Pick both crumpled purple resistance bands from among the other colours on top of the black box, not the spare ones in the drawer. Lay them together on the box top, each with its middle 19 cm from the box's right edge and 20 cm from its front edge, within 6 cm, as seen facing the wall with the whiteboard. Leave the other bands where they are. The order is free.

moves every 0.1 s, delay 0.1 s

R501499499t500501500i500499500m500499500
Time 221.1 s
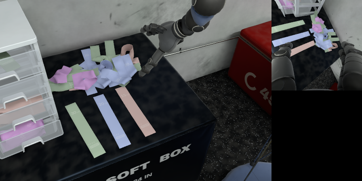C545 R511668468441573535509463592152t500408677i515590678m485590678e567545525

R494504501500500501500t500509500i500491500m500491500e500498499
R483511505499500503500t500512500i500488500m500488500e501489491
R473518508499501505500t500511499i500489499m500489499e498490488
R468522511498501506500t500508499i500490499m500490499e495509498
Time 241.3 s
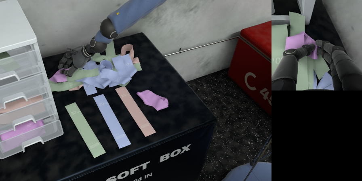C545 R412738523426566515492469595000t500483676i515504678m485508679e562616539

Rt500509497i500492496m500491496
Rt500520492i500484492m500484492
Rt500526487i500480489m500478488
hold
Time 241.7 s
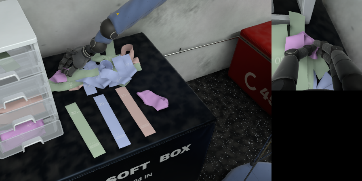C545 R412738523426566516492468595000t500489674i515498675m485506678e562616538

Rm500479489
R502500498
R503493497499501500500
R504483497499501501500
R505470497498502503500t500519490i500486492m500481490
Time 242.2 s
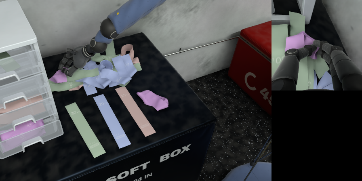C545 R413737523427566516493469595000t500490674i515497675m485505677e562615539

R506463497498503503500t500514494i500490495m500485493
R506465496498503503500t500508496i500494497m500489495
R504469498498503503500t500511495i500492496m500488494
R503481498t500514494i500490495m500485493
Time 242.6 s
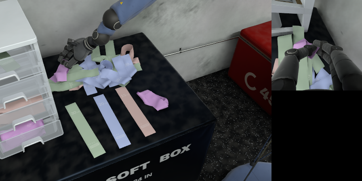C545 R415723522424563517498471596000t500489674i515498676m485505677e565607545

Rt500509496i500493497m500489495
Rt500507497i500495498m500491496
hold
hold
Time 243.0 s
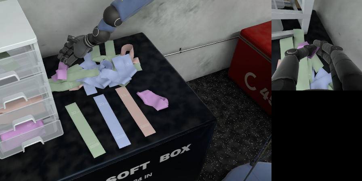C545 R415720522424562517499472596000t500489674i515498676m485505678e567604546

R510483496499500501500
R520468492499501502500
R527458491499501502500t500509496i500493496m500489495
R530458489498501502500t500511495i500491495m500487494
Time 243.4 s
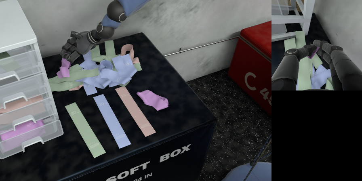C545 R421711520423561517500473596000t500489674i515498676m485505678e570600550

R533460487t500514493i500489494m500485493
R537465485498500501500t500517492i500487493m500483492
R542471484t500519490i500486492m500481490
R546478484499500501500t500522488i500484491m500479489
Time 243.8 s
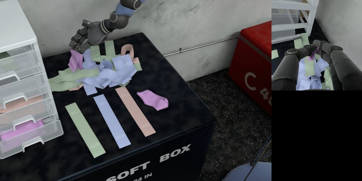C545 R436695515421560516501476597000t500489674i515497676m485505678e580589560

R549487482
R550494481499500500500e521494516
R550501481499499499500e520497515
R550504481499499499500e518502514
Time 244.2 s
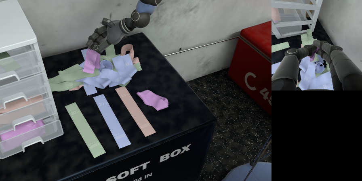C545 R457691508421559515501477597000t500490674i515497675m485505678e590584568

R551507481499499499500e518503513
R551507481e516502511
R550509480499499499500
R548512480499499498500
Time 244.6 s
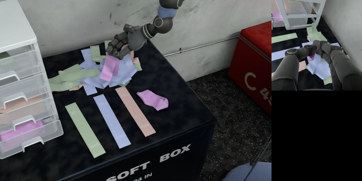C545 R479694500421560513500478598000t500490674i515497675m485505678e598584574

R547517479
R545521479500499497500e502513503
R542526478499499496500e498516501
R538528478499499497500e494518500
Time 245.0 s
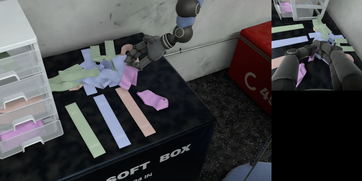C545 R499702492423562511497479598000t500490674i515497675m485505678e601588576

R536532478500500497500t500519490i500486492m500481490
R534534478500499496500t500514493i500490495m500485493
R533536477499499495500t500509496i500494497m500489495
R533535478499499496500t500507497i500496498m500491496
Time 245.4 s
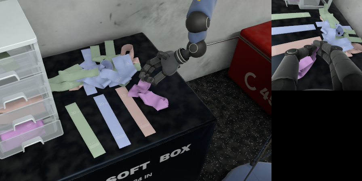C545 R514717483426566510495481598000t500489674i515497676m485505678e597597574

R531533480500499496500e490525493
R527530481500500496500e488524491
R522524483500500497500e490521492
R518519487500500498500e494516496
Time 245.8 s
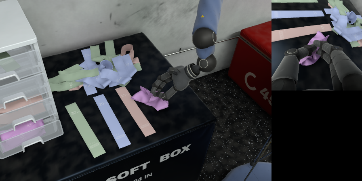C545 R527731475430571509494481598000t500489674i515498676m485505678e592608570

R511510493
R504502497500499499500
hold
hold
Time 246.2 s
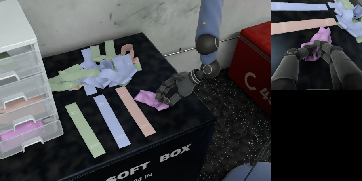C545 R530736472431572508493482598000t500489674i515498676m485505678e590613569

hold
hold
R501494498500500501500
R501488497t500501499i500504500m500499498
R501480497500499502500t500488501i500520502m500514500
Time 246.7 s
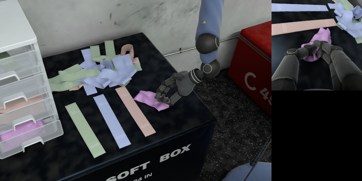C545 R531734472430571508493482598000t500489674i515498676m485505678e590612569

R501471496500498503500t500480502i500527502m500522500
R502460494500498505500t500480503m500524501
R502451492500497506500i500518501
R503455493500497505500m500507500e509475507
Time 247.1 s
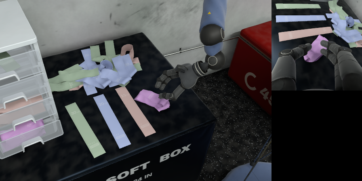C545 R531720471426567506491482598032t500470677i515523678m485526678e593606571

R502464494500498504500t500499500m500502500
R500479496
R499491498500500501500
hold
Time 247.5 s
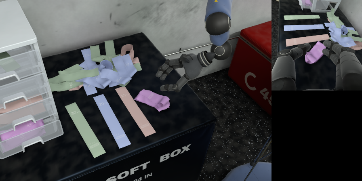C545 R531708469423564503489482598040t500468677i515531678m485530678e594597573

R501499498
hold
hold
hold
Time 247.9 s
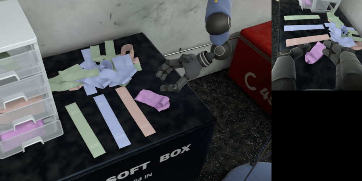C545 R531708469423563503489482598040t500468677i515531678m485530678e595598573

hold
hold
hold
hold
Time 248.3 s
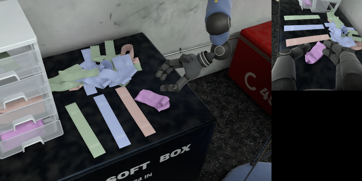C545 R531708469423563503489482598040t500468677i515531678m485530678e595598573

hold
hold
hold
hold
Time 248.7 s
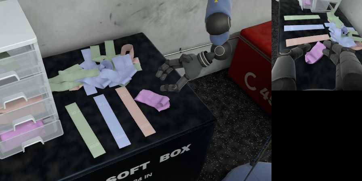C545 R531708469423563503489482598040t500468677i515531678m485530678e595598573

done
